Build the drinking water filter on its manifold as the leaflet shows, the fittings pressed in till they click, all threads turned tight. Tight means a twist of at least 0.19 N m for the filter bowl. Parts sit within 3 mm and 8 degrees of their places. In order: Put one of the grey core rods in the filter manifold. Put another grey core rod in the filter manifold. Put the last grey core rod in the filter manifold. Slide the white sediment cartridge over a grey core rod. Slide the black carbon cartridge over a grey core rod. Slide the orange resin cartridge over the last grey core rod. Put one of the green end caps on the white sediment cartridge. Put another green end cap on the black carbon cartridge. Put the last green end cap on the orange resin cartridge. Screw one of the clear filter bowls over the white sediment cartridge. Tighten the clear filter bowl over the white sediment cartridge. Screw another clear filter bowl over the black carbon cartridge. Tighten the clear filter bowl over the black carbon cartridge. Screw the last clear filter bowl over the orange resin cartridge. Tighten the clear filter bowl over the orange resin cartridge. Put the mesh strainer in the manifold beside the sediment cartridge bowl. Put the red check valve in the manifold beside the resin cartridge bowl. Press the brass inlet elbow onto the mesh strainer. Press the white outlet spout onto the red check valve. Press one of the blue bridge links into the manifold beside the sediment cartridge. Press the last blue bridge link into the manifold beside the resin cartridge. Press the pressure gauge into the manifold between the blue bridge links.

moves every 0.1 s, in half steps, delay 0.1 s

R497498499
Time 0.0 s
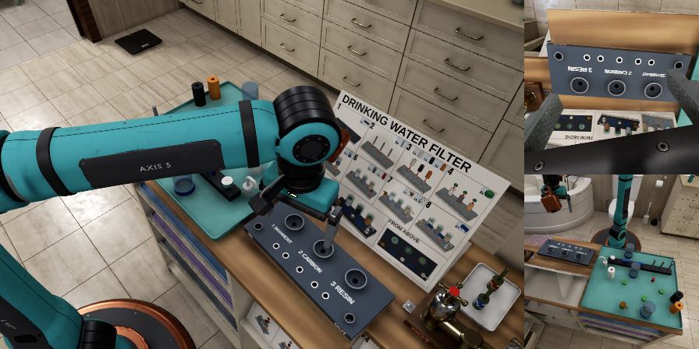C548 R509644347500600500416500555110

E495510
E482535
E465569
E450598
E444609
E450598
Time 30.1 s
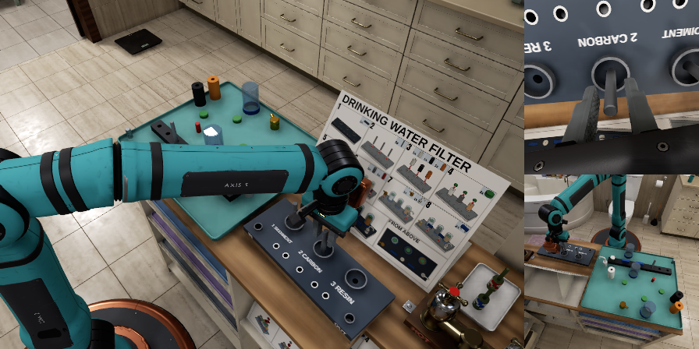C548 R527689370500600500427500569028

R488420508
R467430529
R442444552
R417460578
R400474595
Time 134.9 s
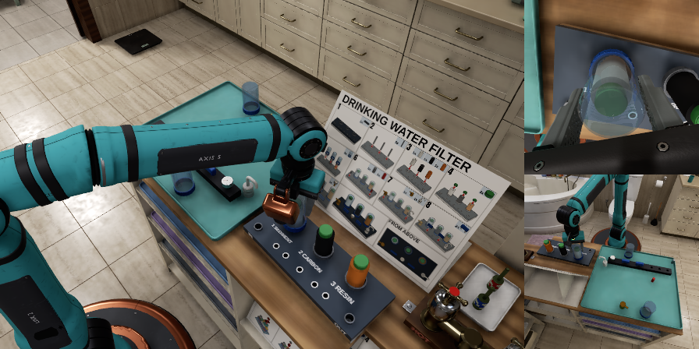C548 R512686389500600500590500457055

R497496499
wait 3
R497496499500500500511
hold
hold
R497498499
hold
R497500499500472500500
R498504501500430500500
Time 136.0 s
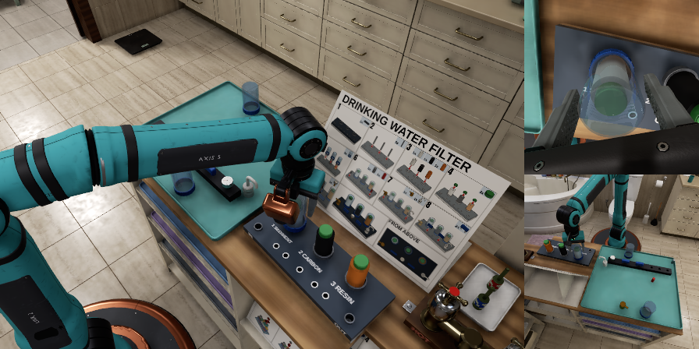C548 R512686389500600500590500457066

R498506501500386500500
R498504501500360500500
R498500500500348500500
R498498498500344498500
R498498500500342498500
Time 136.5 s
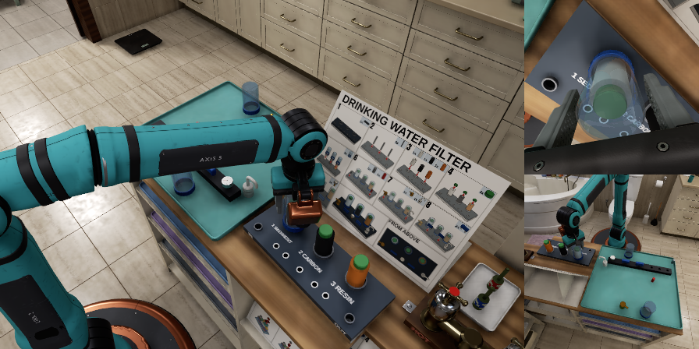C548 R512687389499600500598501519066

R498498499501342498500
R498496499500342500500
R497496500500342500500
R497496499500342500500
R497498499500340500500
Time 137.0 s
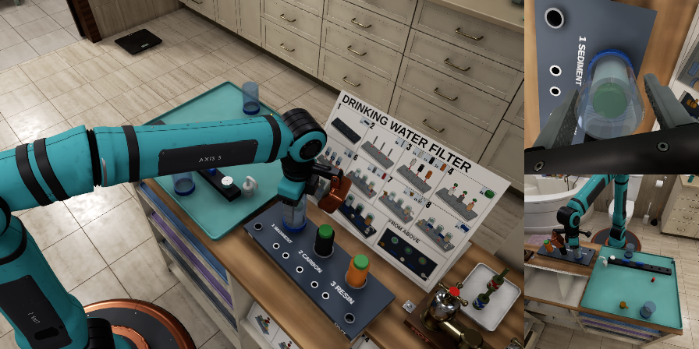C548 R512687389500600500536500593066

R498498498500340500500
R498498498500342500500
R498498500502342500500
R496498498502342501500
R497498500502342501500
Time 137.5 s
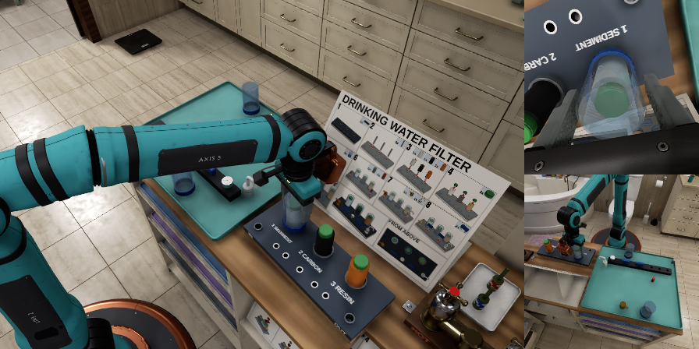C548 R512687389500600500439501579066

R497496500500342500500
R497496499500342500500
R497496499500342500500
R498498498500342500500
R498498500500342500500
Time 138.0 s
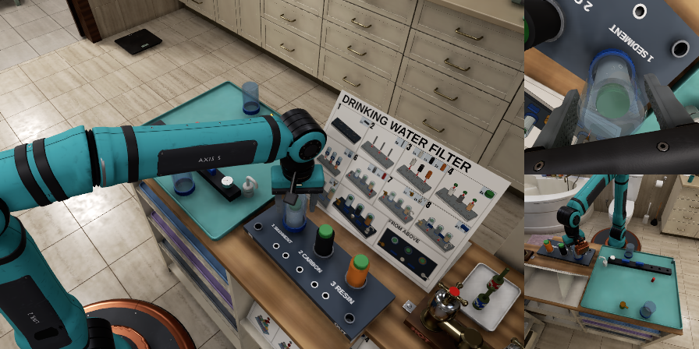C548 R512687389500600500401500489066

R498498499500342500500
R497498501500342500500
R497498500500370500500
R497498500500414500500
hold
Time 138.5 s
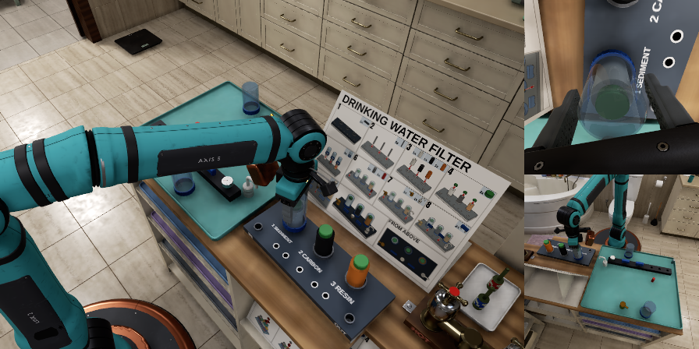C548 R512687389500600500456501410066

hold
hold
hold
R498496499500500500460
R498496499500500500460
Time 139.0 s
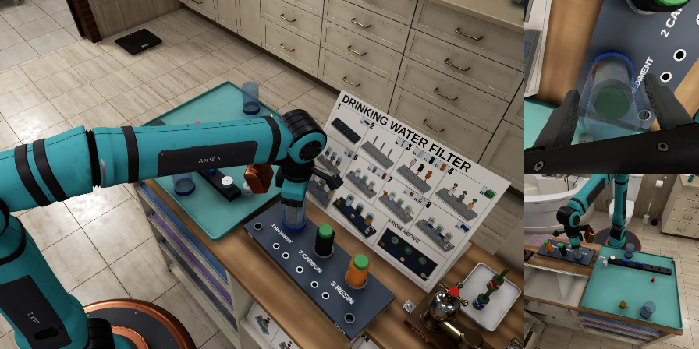C548 R512687389500600500473500404066

R498496499500500500460
R498496501500500500490
R498496501500500500490
R498496501500528500490
R498496501500572500500
R498498501500614500500
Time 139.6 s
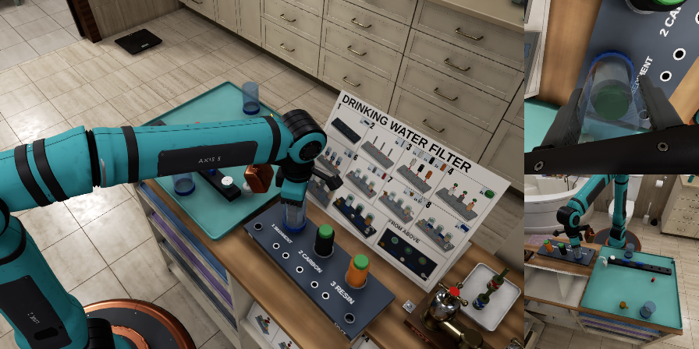C548 R512687389500600500469500405055

R498498501500642500500
R498498501500654500500
R498498501500658500500
R497498500500658500500
R497498501500660500500
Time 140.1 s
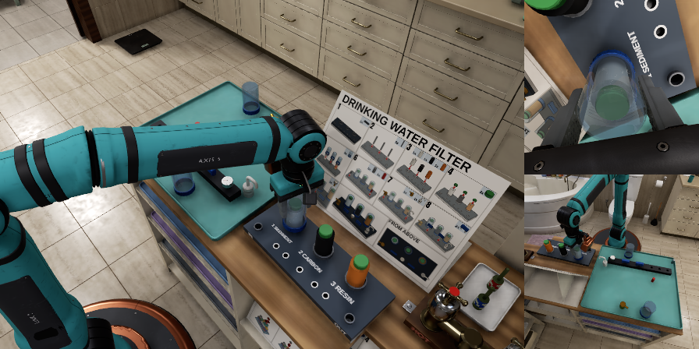C548 R512687389500600500406500465055

R498498501500660500500
R498498500500660500500
R498498500500660500500
R498498501500660500500
R498498501500660500500
